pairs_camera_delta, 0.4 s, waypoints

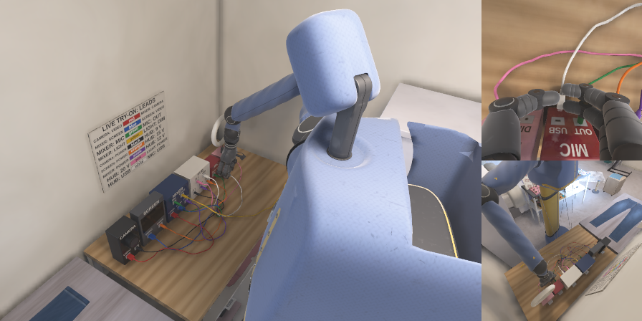R -72 72 1852, -12 79 60, -46 49 -74, 4, tips 0 -15 159, 15 9 160, -15 13 160. Base. Camera 1234, 4 -79 -61

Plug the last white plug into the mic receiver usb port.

position x=-16 y=-9 z=+7 rotation rx=-1.3 ry=+0.9 rz=-0.6 grip=-4 thumb thumb_x=+0 thumb_y=+20 thumb_z=-14 index index_x=+0 index_y=-16 index_z=-11 middle middle_x=+0 middle_y=-18 middle_z=-10 | base forward=+0 left=+0 turn_left=+0.0
